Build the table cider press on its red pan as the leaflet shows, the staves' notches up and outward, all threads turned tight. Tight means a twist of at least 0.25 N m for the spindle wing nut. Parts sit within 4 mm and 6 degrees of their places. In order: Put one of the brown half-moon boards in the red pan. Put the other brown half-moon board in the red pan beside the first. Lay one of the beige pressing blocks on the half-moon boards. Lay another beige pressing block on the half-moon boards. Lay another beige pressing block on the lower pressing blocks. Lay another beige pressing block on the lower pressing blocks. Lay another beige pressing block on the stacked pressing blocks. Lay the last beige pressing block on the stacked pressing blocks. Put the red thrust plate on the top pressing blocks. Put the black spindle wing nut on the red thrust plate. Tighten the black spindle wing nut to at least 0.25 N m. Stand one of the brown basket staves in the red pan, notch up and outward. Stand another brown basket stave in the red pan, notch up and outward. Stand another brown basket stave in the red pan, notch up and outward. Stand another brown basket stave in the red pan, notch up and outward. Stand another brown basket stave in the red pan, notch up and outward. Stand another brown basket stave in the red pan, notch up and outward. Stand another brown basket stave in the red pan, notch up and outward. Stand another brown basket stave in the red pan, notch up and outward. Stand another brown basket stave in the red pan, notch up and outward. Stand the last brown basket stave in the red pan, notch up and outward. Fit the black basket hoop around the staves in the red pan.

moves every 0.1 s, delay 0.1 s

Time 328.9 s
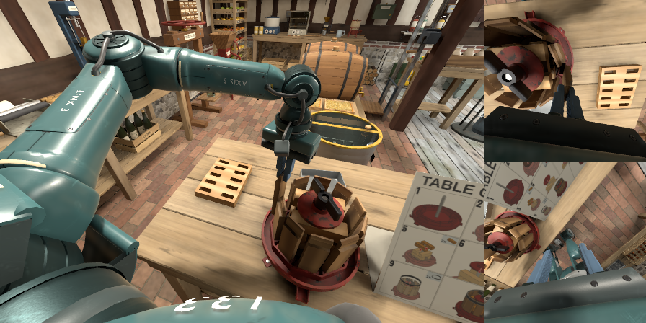C540 R587541259500600500556500417052e626511199 L525581333500600500419500559007e450519335 E529540

L505503496501500501500
L509506491501499501500
L508509492
L504510497
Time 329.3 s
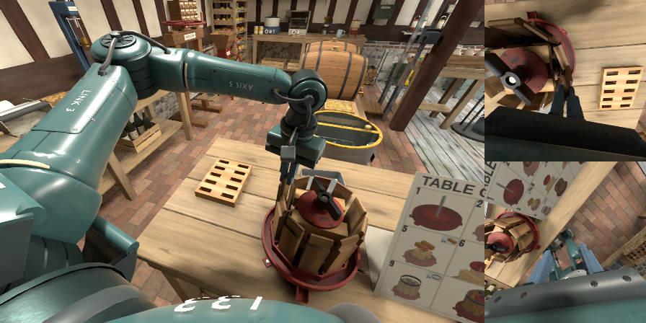C540 R587541259500600500556500417052e625511200 L527584331499600501419499558007e453519336 E529540

L501510500
L500508500
L500505500
hold
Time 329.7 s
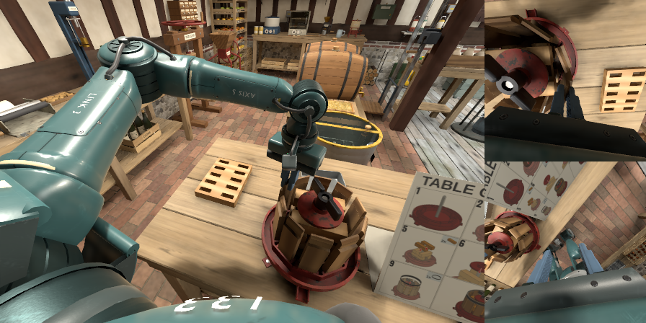C540 R587541259500600500556500417052e626511199 L528587331499600501419499558007e454521336 E529540

L500500500
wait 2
L500506500
L500512500
L500513500
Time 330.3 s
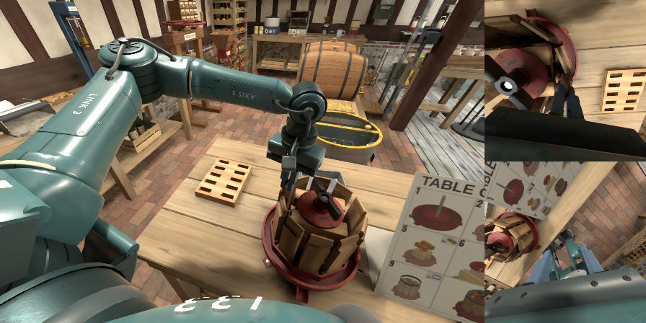C540 R587541259500600500556500417052e626511199 L528589331499600501419499558007e454522336 E529540

L500510500500500500511
L500506500
L500502500
hold
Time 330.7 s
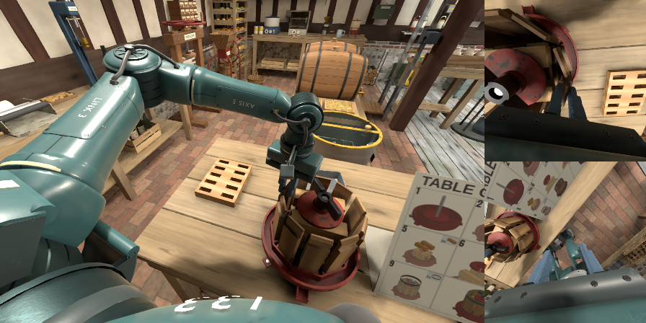C540 R587541259500600500556500417052e626511200 L528592331499600501419499558018e454524337 E529540

hold
hold
L500488500
L499474500e498484496
L497458500500498500500
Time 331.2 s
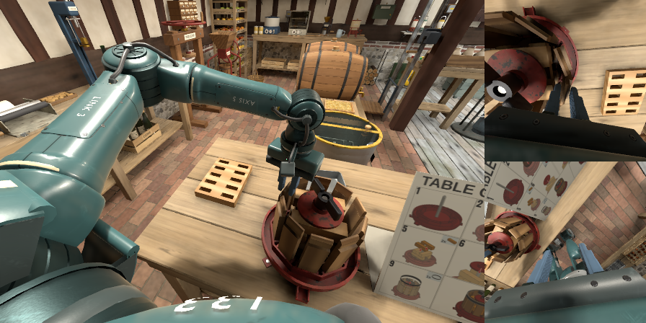C540 R587541259500600500556500417052e626511199 L528587331499600501419499558018e454520336 E529540

L492450498500496500500
L485447496500495500500
L477450494500494500500
L469454492500493500500
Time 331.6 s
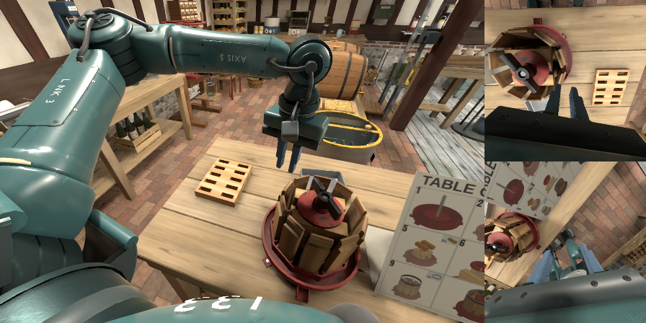C540 R587541259500600500556500417052e625511199 L521565329500600501415499552018e446511333 E529540

L464458491500492500500
L459464490499492501500
L455468489499492501500
L452472488499492500500e457496484
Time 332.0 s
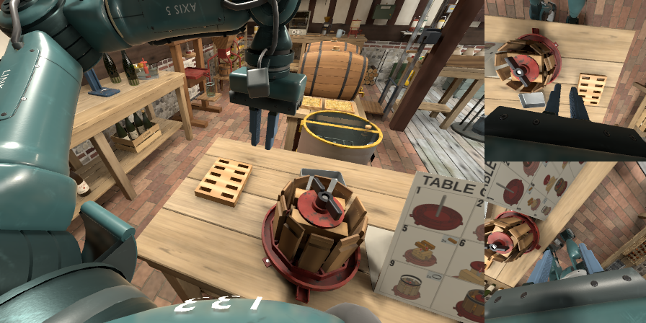C540 R587541259500600500556500417052e625511199 L504549325500600501409500542018e430506328 E529540

L450476488500491500500e456500482
L450482488500490500500e457506481
L453488488499490501500
L464496491499490501500
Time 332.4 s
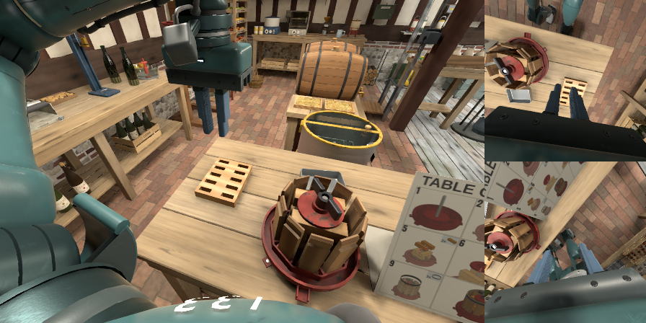C540 R587541259500600500556500417052e626511199 L484540319501600500404500529018e412509320 E529540

L477502495500492500500
L489503498
L497501499499499501500
hold
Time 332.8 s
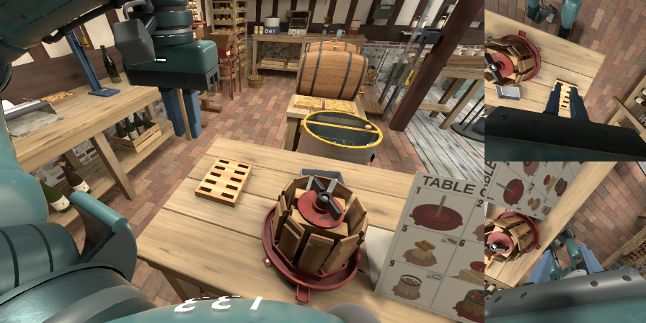C540 R587541259500600500556500417052e626511199 L477541318501600500402500522018e407512317 E529540

hold
hold
hold
B500497502
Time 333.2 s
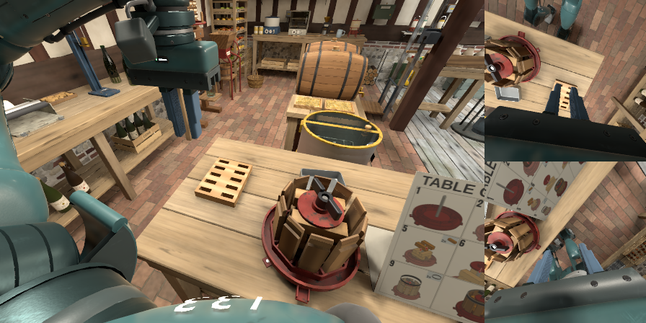C540 R587541259500600500556500417052e626511199 L477541318500600500402500522018e407512317 E529540

B499494505
L500500500 B499490507
B499487509
B498483512
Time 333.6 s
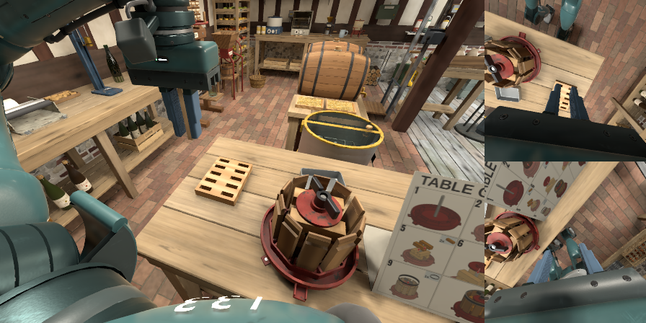C540 R587541259500600500556500417052e626511200 L477541318500600500402500522018e407512317 E529540

B498481515
B498478517
B498475518
B497472520
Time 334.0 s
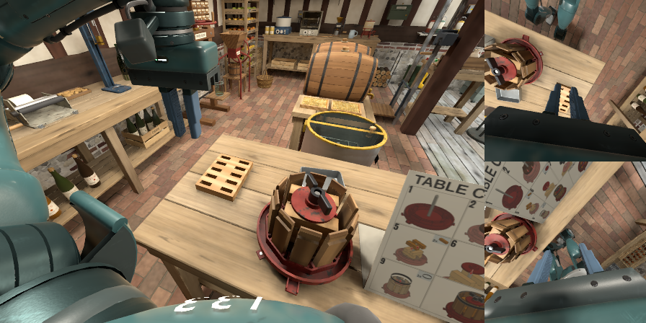C540 R587541259500600500556500417052e626511199 L477541318500600500402500522018e407512317 E529540

B497470522
B497468524
B497467525
B497465526
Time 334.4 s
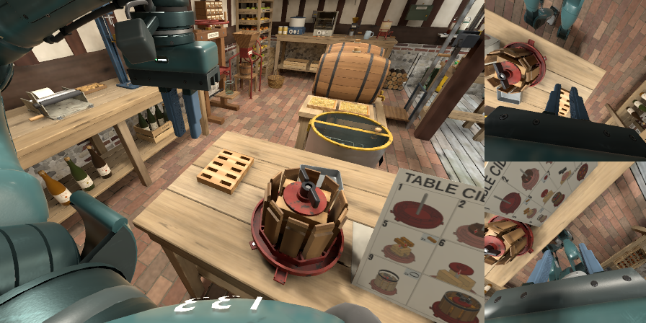C540 R587541259500600500556500417052e626511199 L477541318500600500402500522018e407512317 E529540

B497463527
B497462528
B497461529
B497460529
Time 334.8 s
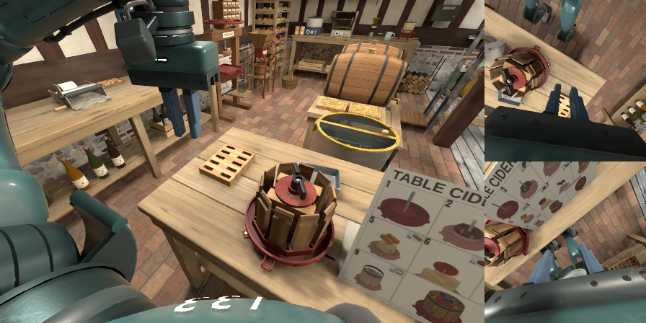C540 R587541259500600500556500417052e626511200 L477541318500600500402500522018e407512317 E529540

B497460529
B497460530
B497461530
B497462529
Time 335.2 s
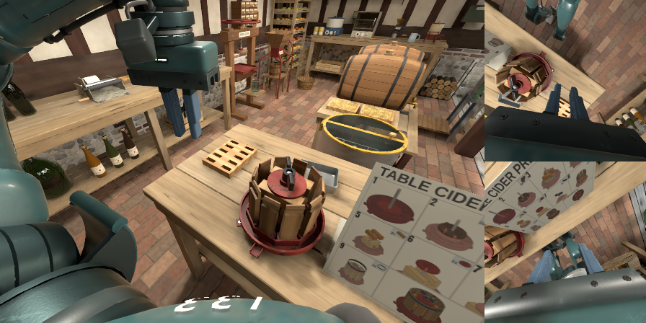C540 R587541259500600500556500417052e625511200 L477541318500600500402500522018e407512317 E529540

B497462528
B497463527
B497464526
B497467525
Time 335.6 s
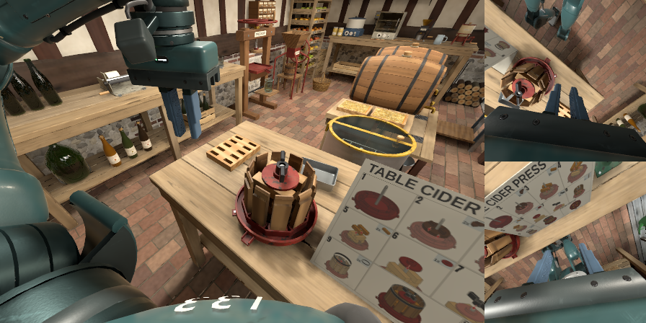C540 R587541259500600500556500417052e625511200 L477541318500600500402500522018e406512317 E529540

B497468524
B497470522
B497473520
B498476518
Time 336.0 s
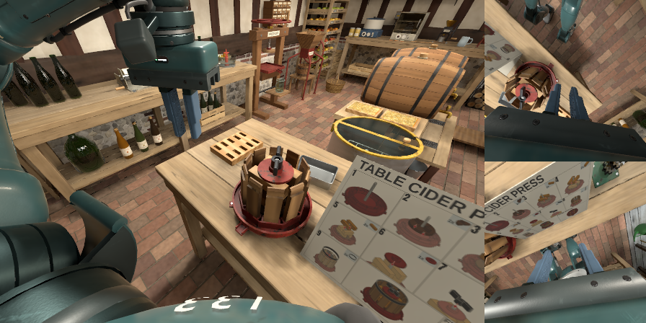C540 R587541259500600500556500417052e625511200 L477541318500600500402500522018e406512317 E529540

B498478516
B498480514
B498484512
L500500500 B499487510
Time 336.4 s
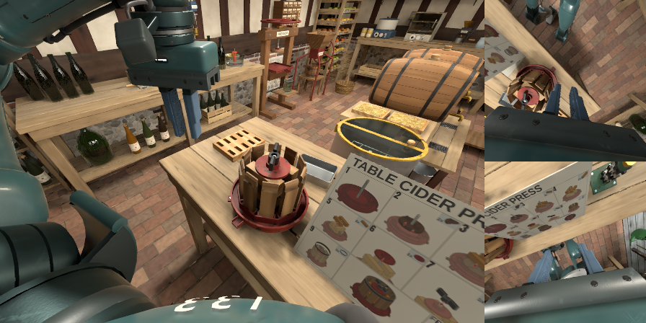C540 R587541259500600500556500417052e625511200 L477541318500600500402500522018e406512317 E529540

B499490508
B499494505
hold
hold
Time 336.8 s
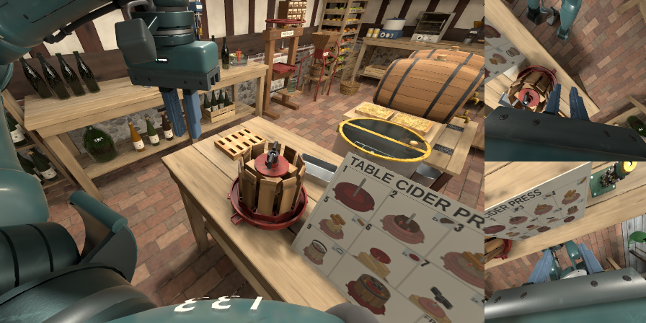C540 R587541259500600500556500417052e625511200 L477541318500600500402500522018e407512317 E529540

hold
hold
hold
R504498500500507500476
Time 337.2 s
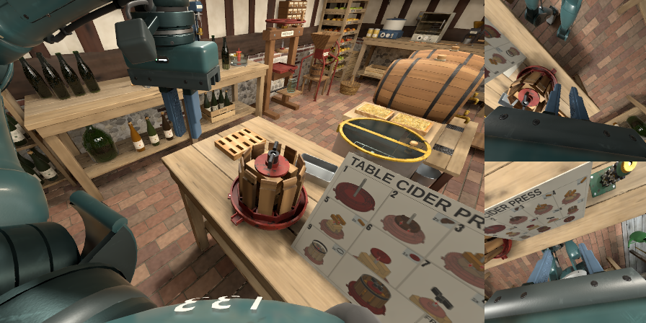C540 R587541259500600500556500417052e625511200 L477541318500600500402500522018e407512317 E529540

R511498500500516500500
R525502501500524500500
R538507501500529500500
R547511501500530500500
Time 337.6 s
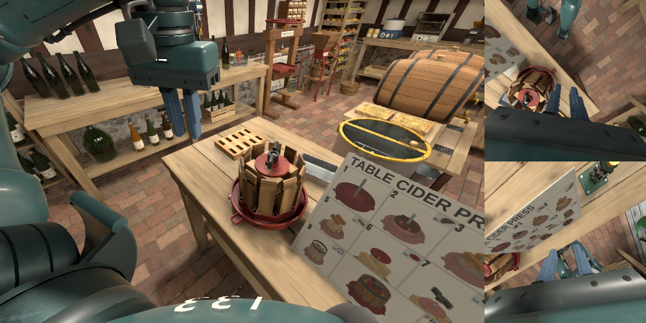C540 R597541259499600500526500404028e626515196 L477541318500600500402500522018e407512317 E529540

R550515501500529499500
R550518501500527499500
R549519502500525499500e501512489
R549521502500523499500e500509491
